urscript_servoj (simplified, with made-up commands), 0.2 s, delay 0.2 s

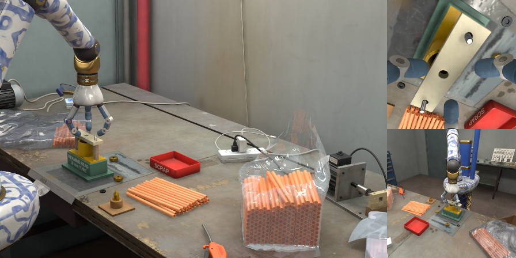R joints -17 32 11 98 -7 51 30, 493 204 120, -1 0 -100, 100 1 -1, 55, tips 0 -35 136, 30 17 137, -31 18 137. Torso joints 480. Base. Camera -387 -1312 718, 61 72 -32, 77 -64 2
servoj([-0.2993, 0.5539, 0.1868, 1.7116, -0.1242, 0.8923, 0.5268])
rq_move(157)
set_thumb([0.000, -0.035, 0.136])
set_index([0.030, 0.017, 0.137])
set_middle([-0.031, 0.018, 0.137])
set_torso([0.480])
set_base([0.000, 0.000, 0.0000])

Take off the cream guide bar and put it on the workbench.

servoj([-0.3017, 0.5717, 0.1827, 1.7250, -0.1284, 0.8589, 0.5299])
set_middle([-0.031, 0.017, 0.136])
